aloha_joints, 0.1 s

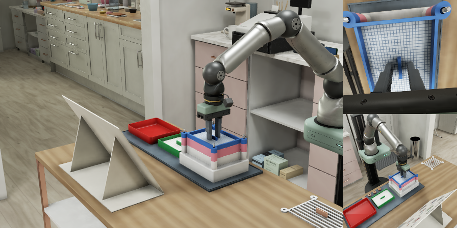R joints 10 40 10 77 -7 63 -89, 649 -35 131, 0 0 -100, 100 0 0, 26. Torso joints 467. Base. Camera 1656 1224 771, -52 -79 -33, -83 56 -2
[0.169, 0.701, 0.176, 1.351, -0.124, 1.097, -1.547, 0.24, 0.467, 0.000, 0.000, 0.000]

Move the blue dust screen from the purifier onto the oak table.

[0.169, 0.700, 0.176, 1.352, -0.123, 1.097, -1.547, 0.00, 0.467, 0.000, 0.000, 0.000]
